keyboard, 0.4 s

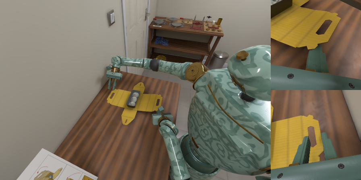R -184 664 638, -22 65 -73, -96 0 29, 26. L 141 677 441, -8 50 86, 100 1 8, 0. Base. Camera 712, -1 73 68, 100 1 0

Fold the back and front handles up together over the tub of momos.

R> a9 f28 s22
